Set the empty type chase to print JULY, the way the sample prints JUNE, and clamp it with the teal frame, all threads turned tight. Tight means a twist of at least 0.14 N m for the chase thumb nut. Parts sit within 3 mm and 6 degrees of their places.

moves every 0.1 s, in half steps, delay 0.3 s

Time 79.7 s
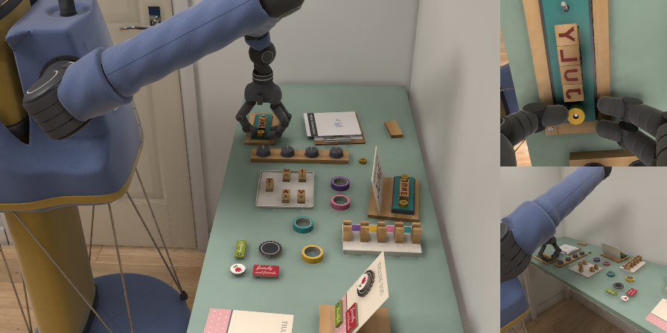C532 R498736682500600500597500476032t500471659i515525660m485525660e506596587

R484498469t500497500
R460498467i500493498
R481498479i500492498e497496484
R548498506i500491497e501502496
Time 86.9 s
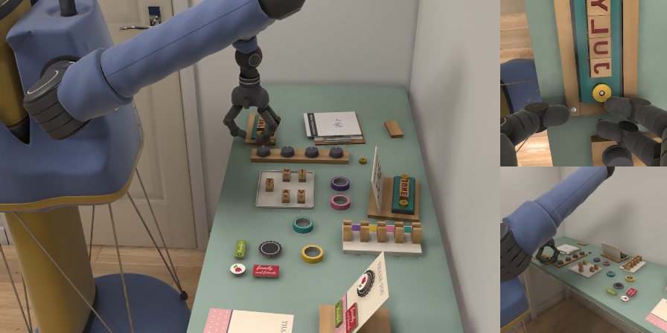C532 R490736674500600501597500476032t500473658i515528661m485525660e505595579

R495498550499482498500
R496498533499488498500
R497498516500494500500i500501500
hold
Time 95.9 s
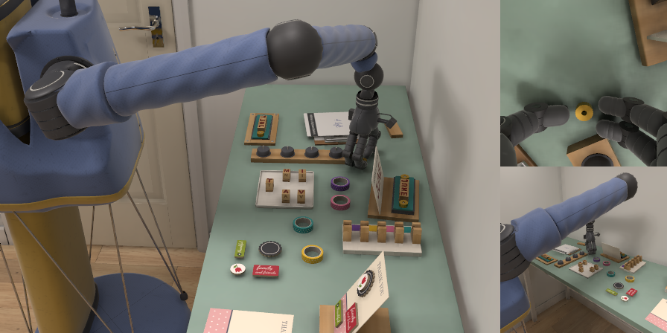C532 R568740644500600500443500418032t500472659i515526661m485526660e512618557

Rt500505500i500494499m500495500
hold
Rt500505500i500495500
Rt500503500i500495500m500495500
Rt500502500i500495500m500495500
Rt500503500i500495500
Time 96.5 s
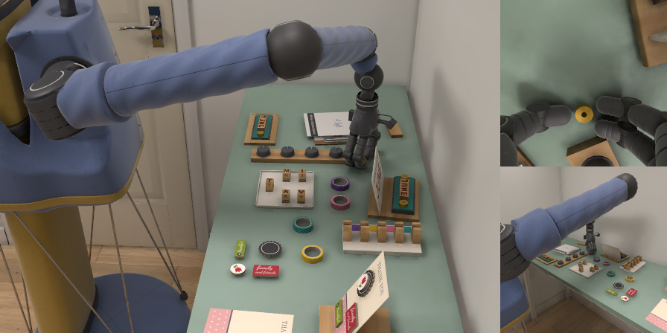C532 R568740644500600500443500418024t500476658i515522660m485522660e512618557

Rt500503500i500495500m500495500
Rt500504500i500495500m500495500
Rt500501500i500495500m500495500
Rt500499500i500501500m500495500
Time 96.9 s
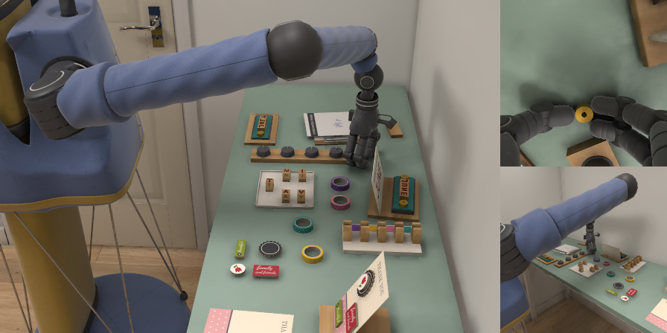C532 R568740644500600500443500418015t500479659i515517660m485517660e512618557

Rt500501499i500499499m500500499
Rt500504498i500498498m500499499
R499496503t500503498i500498499m500501499
R497488503t500503499i500497499m500499499
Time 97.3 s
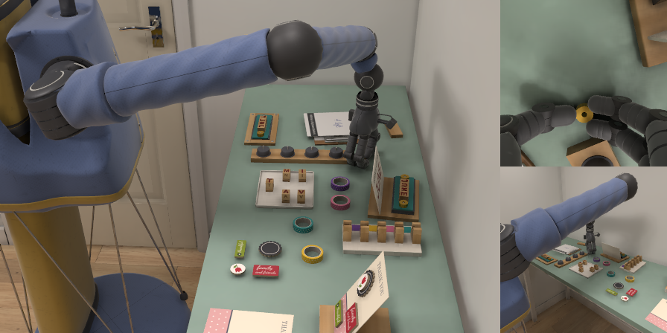C532 R568740644500600500443500418012t500479659i515515661m485513660e512618557

R496482501
R498476501m500498499
R499476503
R499478503
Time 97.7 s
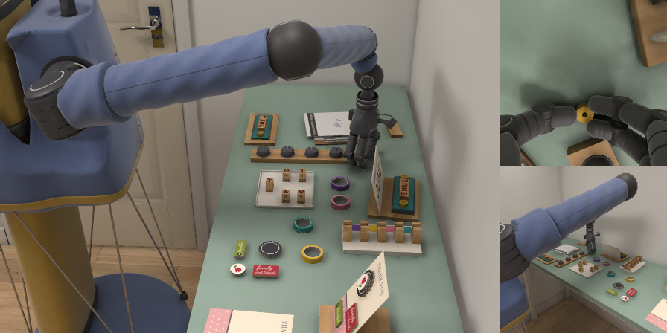C532 R568739644500600500443500418011t500481658i515515660m485515660e511617557

R496474506500504500500
R490460509500512500500e496482506
R474452525498522501500e494474513
R452454547498532501500e490458528
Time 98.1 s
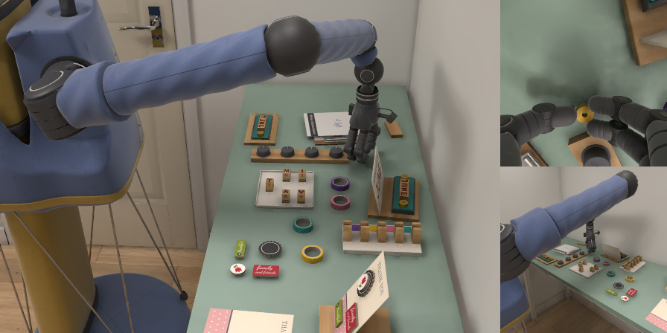C532 R568734644500600500443500418011t500481658i515515660m485514660e510615557

R433468566500540500500t500503499e494468535
R421480576500546500500m500497499e501488535
R416490579500548500500e503490543
R416494579501548502500i500496498e500482552
